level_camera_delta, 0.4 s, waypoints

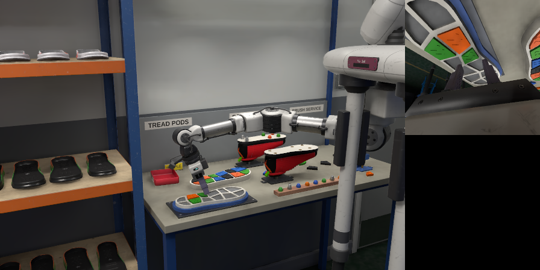R 3 538 1351, 37 93 3, -9 0 100, 44. Base. Camera 597, 0 23 97, 100 2 0

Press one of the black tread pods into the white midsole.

R545453534511505511511 B500500500
